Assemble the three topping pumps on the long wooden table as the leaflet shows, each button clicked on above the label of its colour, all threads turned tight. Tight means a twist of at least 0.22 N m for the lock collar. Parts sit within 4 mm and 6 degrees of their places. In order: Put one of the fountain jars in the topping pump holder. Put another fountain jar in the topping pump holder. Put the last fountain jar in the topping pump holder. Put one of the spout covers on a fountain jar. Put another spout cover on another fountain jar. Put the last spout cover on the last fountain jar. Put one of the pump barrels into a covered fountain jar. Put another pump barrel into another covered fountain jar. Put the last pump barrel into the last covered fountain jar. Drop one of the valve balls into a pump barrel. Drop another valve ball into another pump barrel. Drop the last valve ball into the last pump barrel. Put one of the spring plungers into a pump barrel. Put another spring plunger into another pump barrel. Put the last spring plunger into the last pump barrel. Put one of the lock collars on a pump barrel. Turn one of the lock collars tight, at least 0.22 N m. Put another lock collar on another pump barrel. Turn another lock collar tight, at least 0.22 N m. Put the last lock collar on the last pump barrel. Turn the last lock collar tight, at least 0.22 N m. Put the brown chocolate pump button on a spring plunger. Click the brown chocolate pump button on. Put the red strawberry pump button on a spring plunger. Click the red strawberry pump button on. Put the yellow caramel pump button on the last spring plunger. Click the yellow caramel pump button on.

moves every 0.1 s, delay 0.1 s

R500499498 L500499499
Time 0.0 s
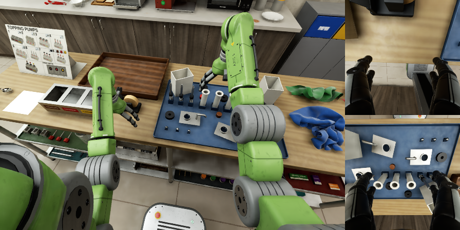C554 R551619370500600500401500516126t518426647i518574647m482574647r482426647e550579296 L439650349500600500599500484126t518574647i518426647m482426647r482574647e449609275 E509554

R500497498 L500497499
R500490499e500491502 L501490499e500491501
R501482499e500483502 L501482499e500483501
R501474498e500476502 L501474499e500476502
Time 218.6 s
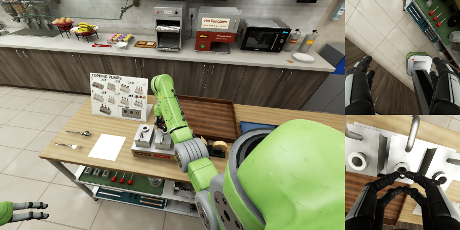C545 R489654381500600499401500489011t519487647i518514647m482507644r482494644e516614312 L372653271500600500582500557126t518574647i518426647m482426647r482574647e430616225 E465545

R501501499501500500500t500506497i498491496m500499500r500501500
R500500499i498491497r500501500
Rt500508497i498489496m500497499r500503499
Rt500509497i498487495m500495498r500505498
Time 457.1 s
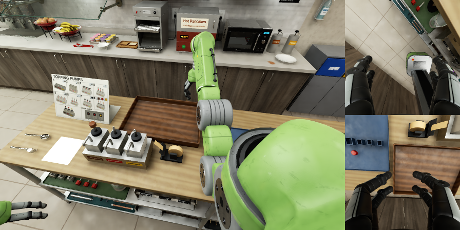C545 R536620402499600500401499515045t519469647i518530647m482530647r482470646e535583329 L372653271500600500582500557126t518574647i518426647m482426647r482574647e430614225 E465545

R566499493500513499500e530501499
R566499490500514499500e530500498
R566499487500514499500e530500496
R564499484500514500500e530500495
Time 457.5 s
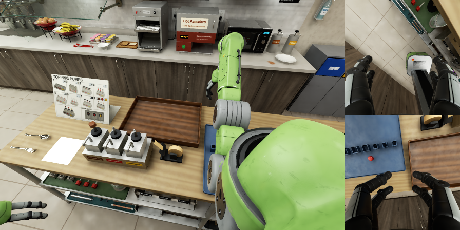C545 R564620398500600500406500534045t519469647i518530647m482530647r482470646e548583327 L372653271500600500582500557126t518574647i518426647m482426647r482574647e430614225 E465545

R564499481500513500500e530500494
R563498479500514499500e529499493
R563499477500514499500e529499491
R561502476500513499500e529501491
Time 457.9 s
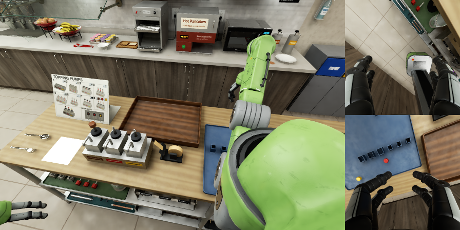C545 R590620391500600500414500552045t519469647i518530647m482530647r482470646e560583324 L372652271500600500582500557126t518574647i518426647m482426647r482574647e429614225 E465545

R556515476500512499500e527509490
R547531480500511499500
R531548486500507500500
R516558492501504499500
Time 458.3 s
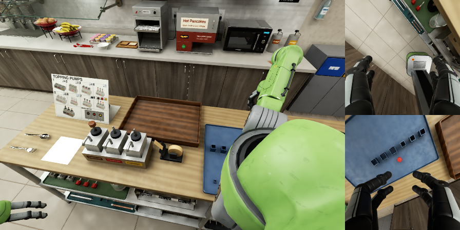C545 R609631383499600499423500564045t519469647i518530647m482530647r482470646e569590321 L372652271500600500582500557126t518574647i518426647m482426647r482574647e429614226 E465545

R505565496e499543493
R500566498
R498565499
R498561499
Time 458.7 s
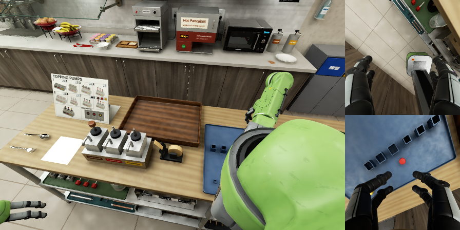C545 R611657382500600499424500565045t519469647i518530647m482530647r482470646e569606319 L372651271500600500582500557126t518574647i518426647m482426647r482574647e429614226 E465545

R498552499
R498538499
R498524499
R498514499
